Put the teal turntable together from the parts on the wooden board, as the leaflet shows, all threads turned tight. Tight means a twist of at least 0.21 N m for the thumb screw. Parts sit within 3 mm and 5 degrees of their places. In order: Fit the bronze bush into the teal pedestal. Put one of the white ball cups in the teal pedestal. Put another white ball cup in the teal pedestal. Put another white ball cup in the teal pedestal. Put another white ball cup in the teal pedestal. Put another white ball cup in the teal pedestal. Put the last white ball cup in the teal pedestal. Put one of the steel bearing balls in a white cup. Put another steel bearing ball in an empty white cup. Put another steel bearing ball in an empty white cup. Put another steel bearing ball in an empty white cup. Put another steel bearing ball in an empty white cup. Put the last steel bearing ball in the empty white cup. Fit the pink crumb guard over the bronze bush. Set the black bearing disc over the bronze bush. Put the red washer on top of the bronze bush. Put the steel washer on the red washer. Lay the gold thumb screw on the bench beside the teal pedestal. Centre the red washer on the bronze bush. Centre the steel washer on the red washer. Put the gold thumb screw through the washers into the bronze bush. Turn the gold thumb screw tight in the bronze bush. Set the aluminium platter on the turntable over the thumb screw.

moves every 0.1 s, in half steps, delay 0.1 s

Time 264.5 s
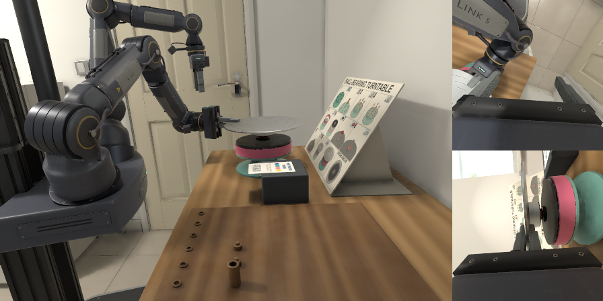C515 R508543485586501449499600500005e440482468 L474515528500600500481500598110e398439523

R498518498
hold
hold
hold
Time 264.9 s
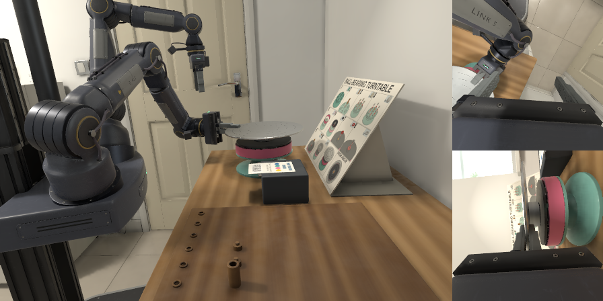C515 R508545485586499449501600499005e440485469 L474515528500600500481500598110e398439523

R498500498502500502519
hold
hold
hold
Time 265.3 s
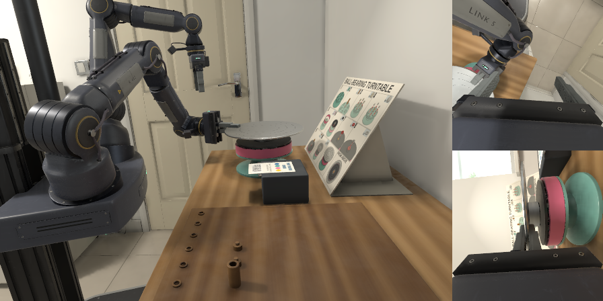C515 R508545485586500449500600500005e440484469 L474515527500600500481500598110e398439523

R500500498500500500500
hold
R490498502
R476496510
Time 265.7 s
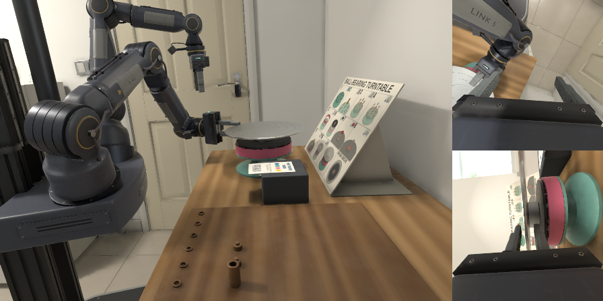C515 R508546485586500449500600500024e440484469 L474515527500600500481500598110e398439523

R454490525500500500540
R431480539500500500540
R421460545500500500540e438488511
R427436539500500500540e422474505
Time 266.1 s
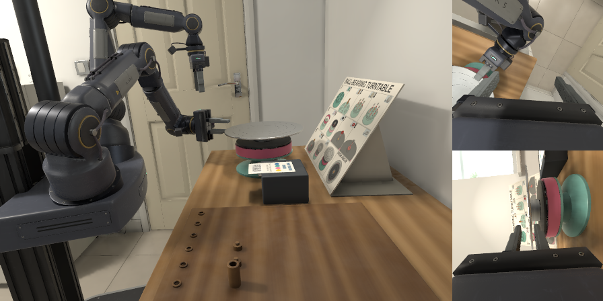C515 R497543491586500449500600500024e435484471 L474515528500600500481500598110e398439523

R442428531500500500540e428470499
R460444519500500500540e456478495
R478466512500500500540
R490486504500500500540
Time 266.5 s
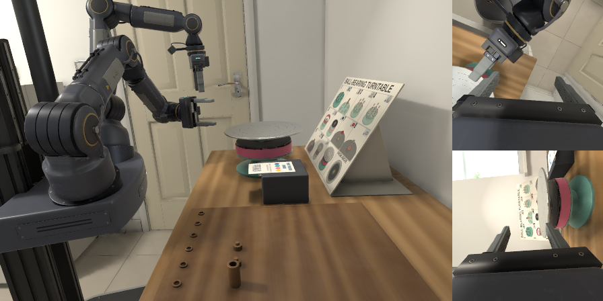C515 R487530498586500449499600500084e421478470 L474515527500600500481500598110e398440523

hold
hold
hold
hold
hold
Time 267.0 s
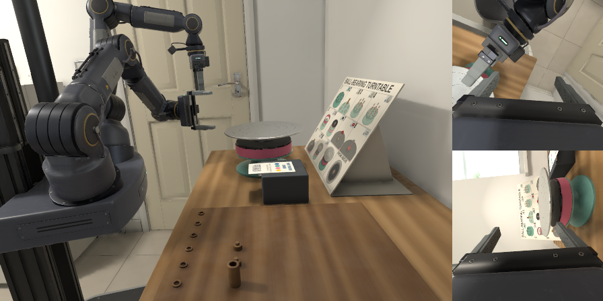C515 R486530498586500449499600500110e421478470 L474515527500600500481500598110e398440523

R506512492502500498460
R514528488502500498460
R522542484500500500460
R526546482500500500460
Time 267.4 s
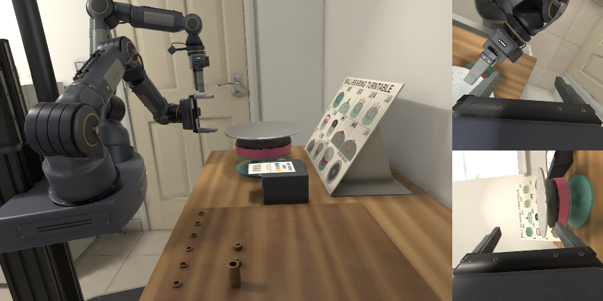C515 R489535496586500449500600500093e423481471 L474515527500600500481500598110e398440523

R528550478500500500460
R532548476500500500460
R538534473500500500460
R546516471500500500464
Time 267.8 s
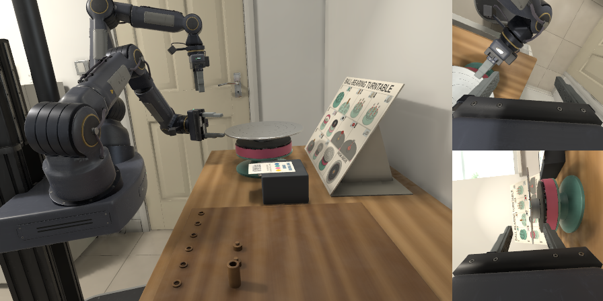C515 R496545492586500449500600500045e427486473 L474515528500600500481500598110e398440523

R550504467
R550500467
R538498473
R528498480
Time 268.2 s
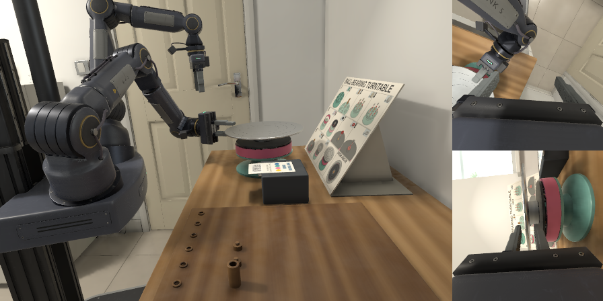C515 R506546486586500449500600500024e433485471 L474515527500600500481500598110e398440523

R512498490
hold
R498498498
R498498498500500500476
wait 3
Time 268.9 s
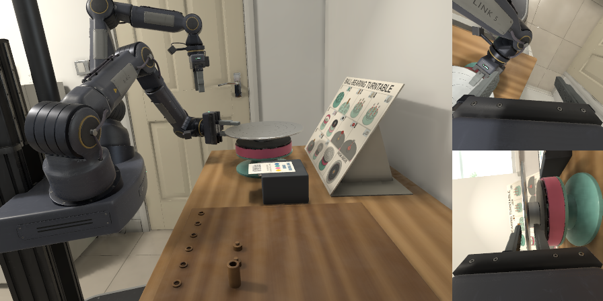C515 R508545485586500449500600500024e434485471 L474515527500600500481500598110e398440523

hold
hold
hold
hold
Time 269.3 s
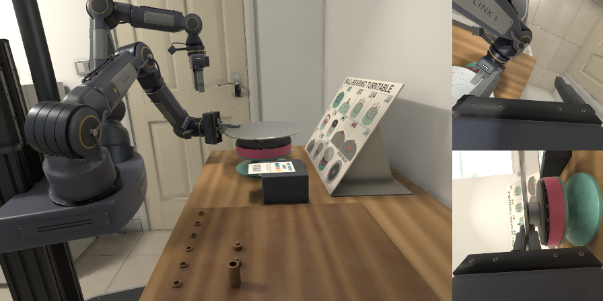C515 R508545485586500449500600500005e434485471 L474515527500600500481500598110e398440523

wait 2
R498498498
R496496500
R496498500
R496498500
hold
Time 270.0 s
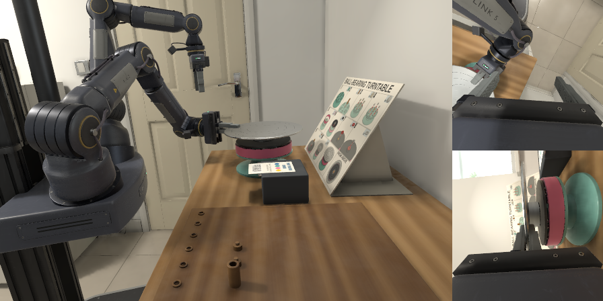C515 R508545485586500449500600500005e433485471 L474515527500600500481500598110e398440523

hold
hold
R498498498500500500519
hold
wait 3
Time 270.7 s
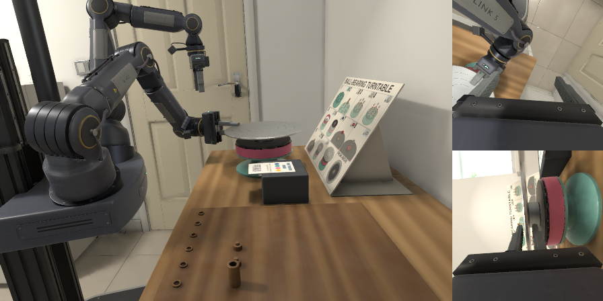C515 R507545485586500449500600500024e433485471 L474515527500600500481500598110e398440523

hold
R496498498
R484498506
R468498518500500498540
R442488533500500498540
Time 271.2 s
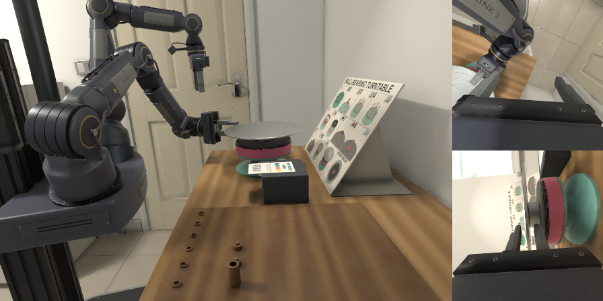C515 R506545486586500449500600500024e433485471 L474515527500600500481500598110e398440523

R425474543500500500540
R421448543502500500540
R434430535502500500540
R452434525500500500540
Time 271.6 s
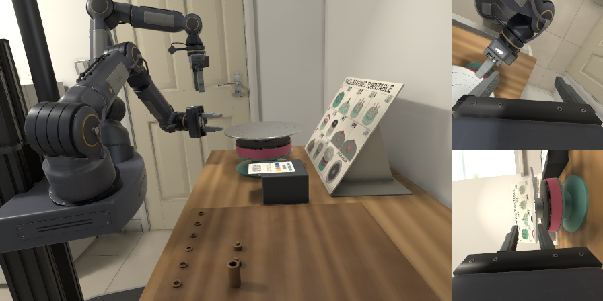C515 R491538495586500449501600500044e425484472 L474515528500600500481500598110e398440523

R470456516500500500540
R484478506500500500540
R494492500500500500540
R498498498500500500532
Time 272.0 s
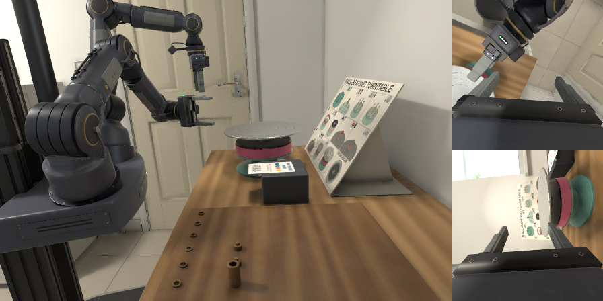C515 R486531498586500449500600500085e420479470 L474515527500600500481500598110e398440523

hold
hold
hold
hold
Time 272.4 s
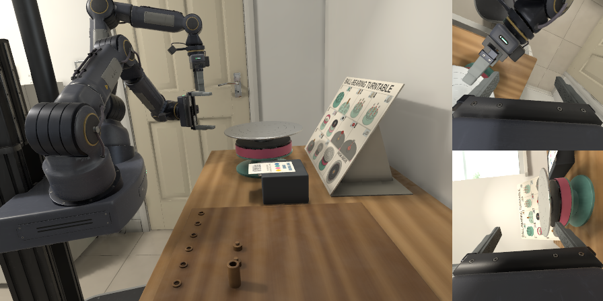C515 R486530498586500449500600500110e420479470 L474515527500600500481500598110e398440523

hold
hold
hold
hold
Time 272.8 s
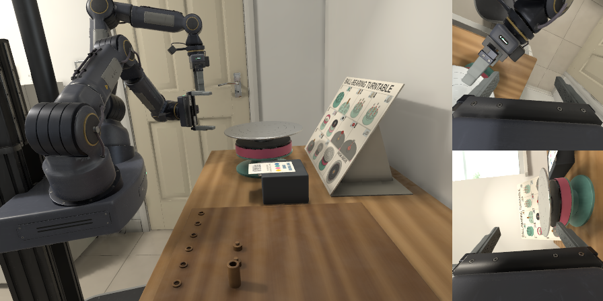C515 R486530498586500449500600500110e420479470 L474515527500600500481500598110e398440523

hold
hold
hold
hold
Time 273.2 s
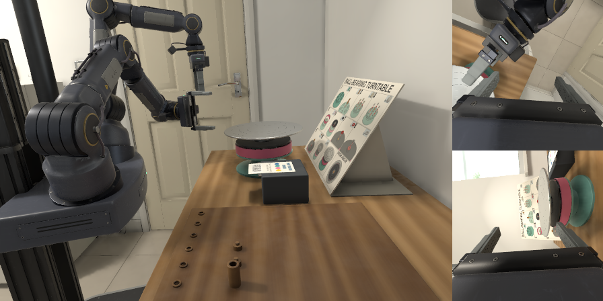C515 R486531498586500449500600500110e420479470 L474515527500600500481500598110e398440523

done
